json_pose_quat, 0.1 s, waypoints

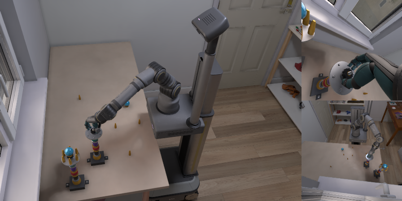R 522 204 277, -1 0 -100, 73 -68 -1, 38, tips 13 14 104, 20 65 105, 5 65 106. Base. Camera 467 1190 1453, -17 -69 -70, -98 19 5
{"arm": {"position": [0.522, 0.204, 0.277], "rotation": [0.002, -0.916, -0.401, 0.002], "gripper": 0.038, "thumb": [0.013, 0.014, 0.104], "index": [0.020, 0.065, 0.105], "middle": [0.005, 0.065, 0.106]}, "base": [0.000, 0.000, 0.000]}

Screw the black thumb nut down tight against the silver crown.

{"arm": {"position": [0.520, 0.204, 0.277], "rotation": [0.001, -0.744, -0.668, 0.003], "gripper": 0.039, "middle": [0.005, 0.066, 0.105]}, "base": [0.000, -0.001, 0.000]}
